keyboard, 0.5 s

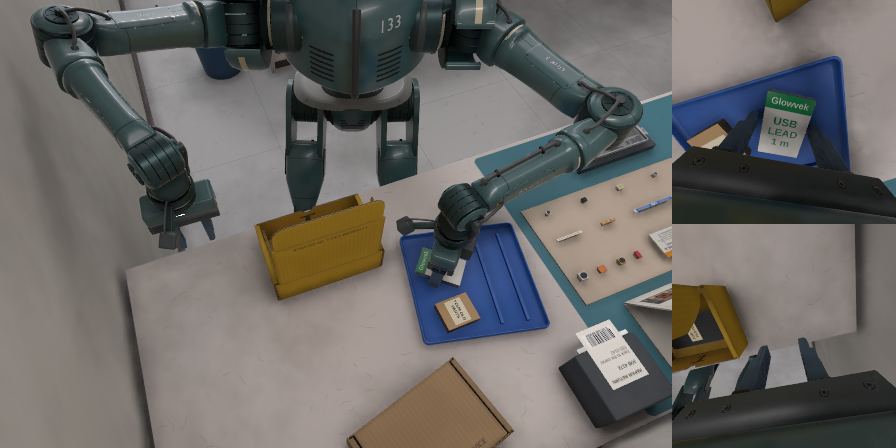R -257 723 414, 0 100 -1, -94 0 -33, 40. L 196 843 415, 0 100 0, 36 0 93, 71. Base. Camera 865, -1 86 52, 100 1 0

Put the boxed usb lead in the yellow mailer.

L> x8
